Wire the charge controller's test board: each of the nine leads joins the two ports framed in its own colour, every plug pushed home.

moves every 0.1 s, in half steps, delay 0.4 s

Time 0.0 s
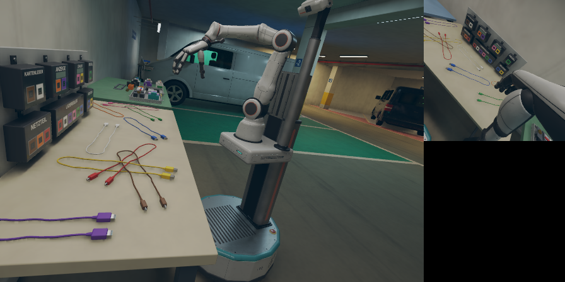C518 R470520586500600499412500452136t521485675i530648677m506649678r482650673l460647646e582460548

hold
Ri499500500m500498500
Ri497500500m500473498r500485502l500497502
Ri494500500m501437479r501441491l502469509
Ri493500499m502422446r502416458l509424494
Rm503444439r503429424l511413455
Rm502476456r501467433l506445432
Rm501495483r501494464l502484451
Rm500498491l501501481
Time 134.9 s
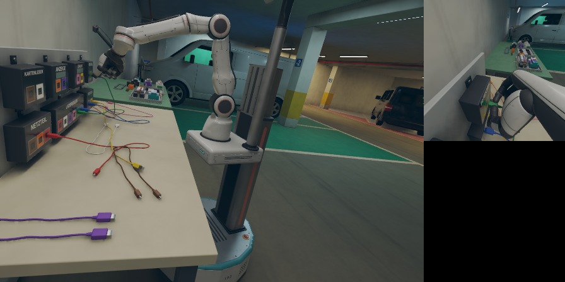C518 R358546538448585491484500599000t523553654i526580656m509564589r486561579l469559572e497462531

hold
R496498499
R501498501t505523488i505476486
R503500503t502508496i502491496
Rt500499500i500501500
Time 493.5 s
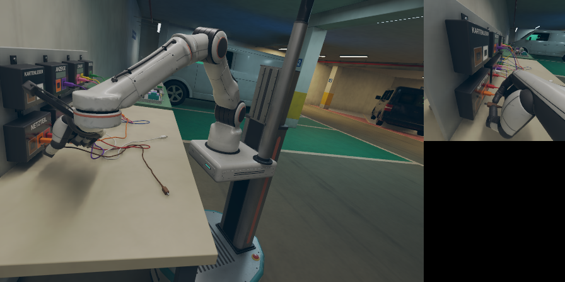C518 R400579396444583506482481596000t526551655i526579657m509564588r485562579l468560572e494489441

R489502498500506500500r500499500
R489502500500506500500
R489500500
R490498499
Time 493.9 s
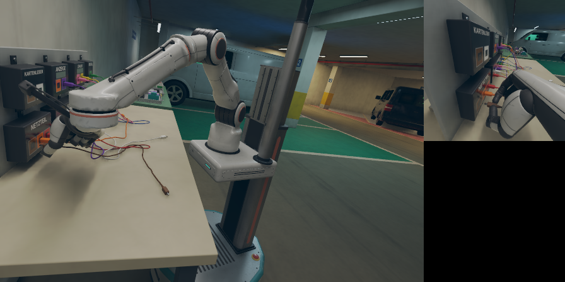C518 R399579395444583507484481597000t526551655i526579657m509564589r485562579l468560572e493491440

R492496500
R492498500499500501500
R492498500
R492498500
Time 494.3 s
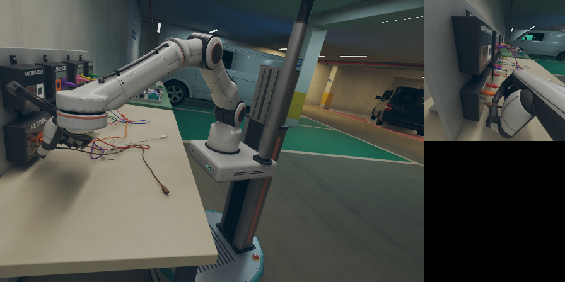C518 R396580395445583509487481597000t526551655i526579657m509564589r486561579l468560572e491494438

Rt501510495i502490494
Rt502512494i502488493
Rt502514493i503486492
Rt502516492i503484491
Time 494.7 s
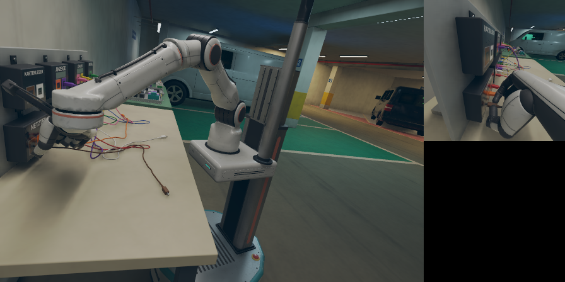C518 R395580394445583509487481597000t525552655i526579657m509564589r486561579l468560572e490495438

Rt503518491i504482490
Rt503519490i504482489
hold
hold
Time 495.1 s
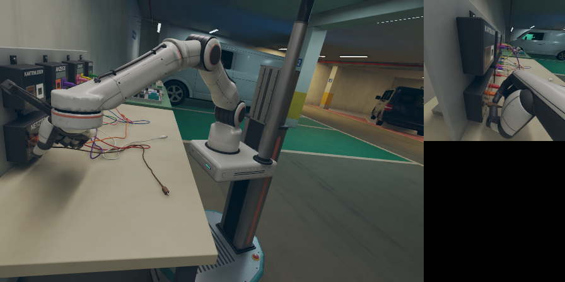C518 R395580394444583509487481597000t525552654i526579657m509564589r486561579l468560572e490495438

R494498503500496500500t504522488i505478487
R494500503500492500500t505530482i507472480m500500501
R492500500500496500500t505531481i507471479
R489498498500502500500i507470479
R486500498
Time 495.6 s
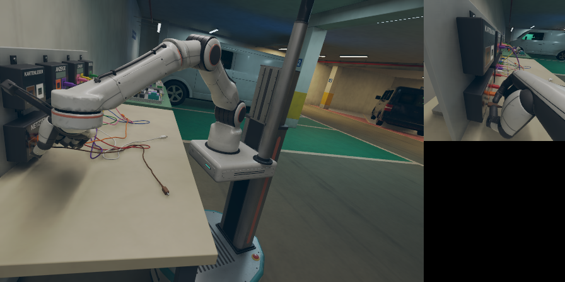C518 R394580394444583508487481597000t525552654i526579657m509564589r486561579l468560572e490495438

R486500498500502500500
R486500498500504500500
R483500495
hold
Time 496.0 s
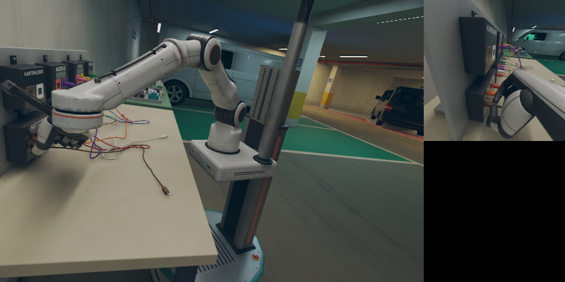C518 R393580394444583508486481597000t525552654i526580657m509564589r486561579l468560572e489496438

hold
hold
R494498500
R499498501t504523488i505476485
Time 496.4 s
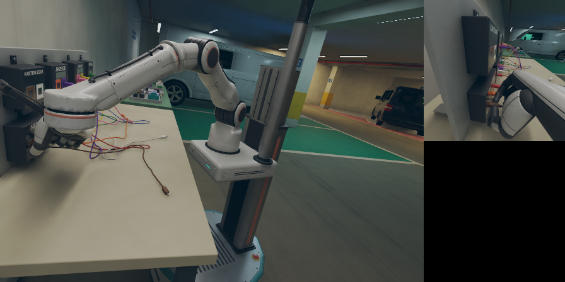C518 R392580394444583509488481597000t523553653i526580657m509564590r486561579l468560572e488498437

R499498501t502508497i502491496
Rt500499500i500501500
hold
Rt500498500i499502500
Rt500498500i499502500
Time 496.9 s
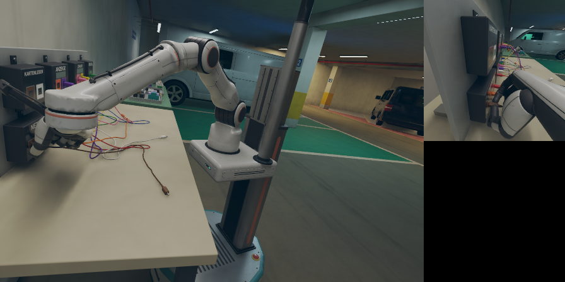C518 R392580394444582509488481597000t523553653i526580657m509564590r486561579l468560572e488497437

Rt500494500i499507499m500499502r500499502l500499502
Rt501493501i499507499m500499508l501496504
Rt501496501m500499508r500497508l501498506
Rt501499501i500501500m499500509r500498505l502497505
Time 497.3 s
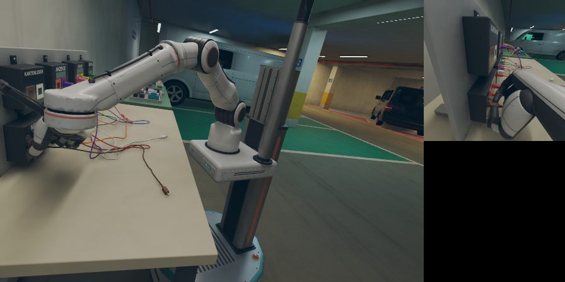C518 R392580394444583509488481597001t523551654i525582658m509564590r486561579l468560572e488497437

R503496503t501501500i500499500m499499508r500498509l501499507
R511492505499496499500i500498500m500500503r500499507l501499506
R520488508496490496500m500500503r500499506
R523490511494488497500m500500503r500500503l501500503
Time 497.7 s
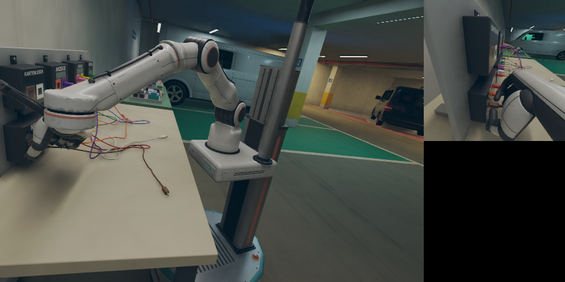C518 R392580394444583509487481597010t523545654i525589657m509563597r486559585l469557577e488497437

R523496511494490497500m500500503
R514500508497494497500m500500502r500500501
R504498504
hold
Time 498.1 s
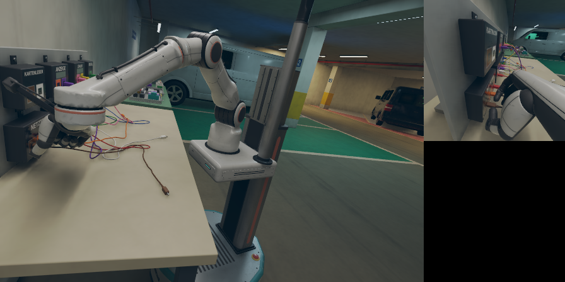C518 R395579394445584505482483597008t524546654i525588657m509562603r486557593l470555583e490493439

hold
hold
hold
hold
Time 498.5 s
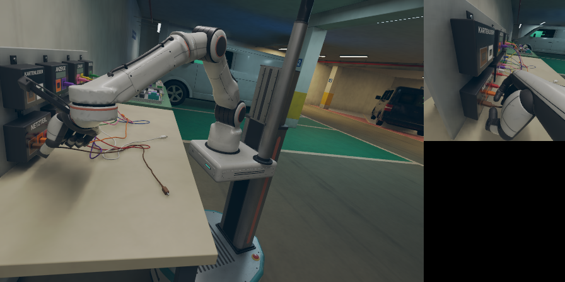C518 R397579395446584501478485596007t524546654i525588657m509561605r486557594l470555585e493488443

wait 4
R503496503
hold
hold
hold
R507482501
R514466500
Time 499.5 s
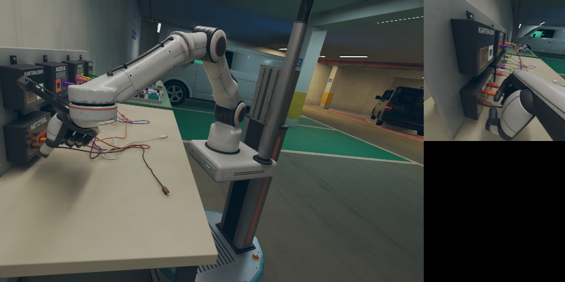C518 R398579395446584501479485597007t524546654i525588657m509561605r486557594l470555585e493488443

R525460499
R537466505500498500500t500497500i500502499
R557470527503494497500
R577476553507492496500
R579480577508492494500
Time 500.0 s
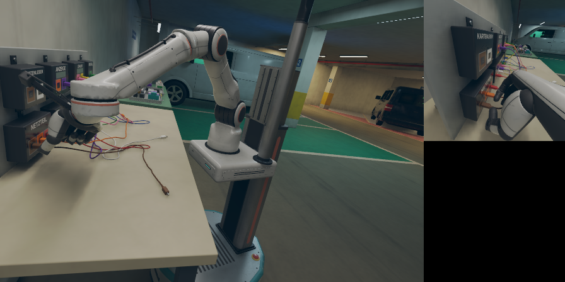C518 R400574394446584501479485597007t524546654i525588657m509561605r486557594l470555585e495485444

R572486590508492494500
R563490603508496494500
R557490611507500493500
R548492619505502494500
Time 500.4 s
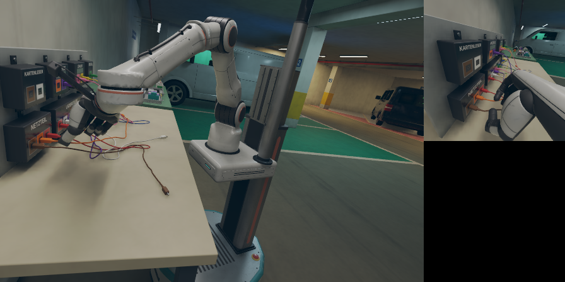C518 R411569400447585501474483595011t524543654i525590656m509562605r486557594l470555585e502477451

R539494622504506496500
R531496625503510497500
R522496625500512497500
R515496627499516499500
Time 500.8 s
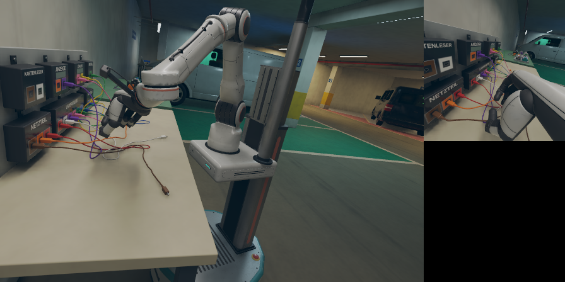C518 R427566424451587502469480593011t524543654i525590656m509562605r486557594l470555585e515463474

R508498629497522500500
R498500625496526502500
R490500625496530502500
R483500624497534503500
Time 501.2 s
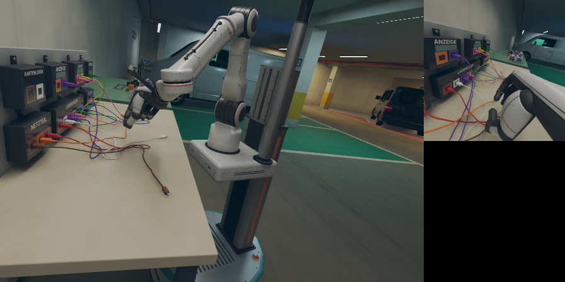C518 R433566448452588504472480594011t524543654i525590656m509562605r486557594l470555585e522459488

R475500622496538504500
R467504620496540504500
R460504619499542504500
R451506616499542504500
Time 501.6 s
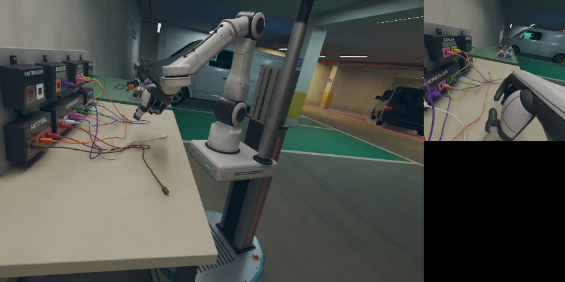C518 R433566475453588508489485598011t524543654i525590656m509562605r486557594l470555585e530459500

R447508612499540504500
R441510609499538507500
R435512607499534507500
R428514603499530507500
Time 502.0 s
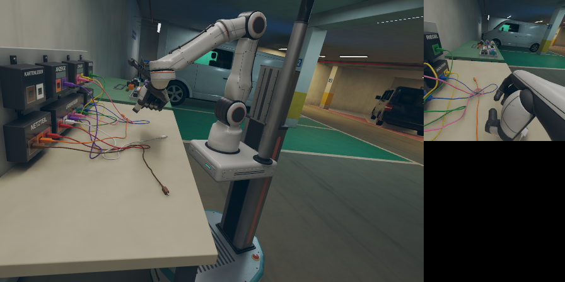C518 R426567505455587519521490597011t524543654i525590656m509562605r486557594l470555585e526459498

R424518599499528510500
R419528592499524510500
R422534583499520510500
R440538558499514507500
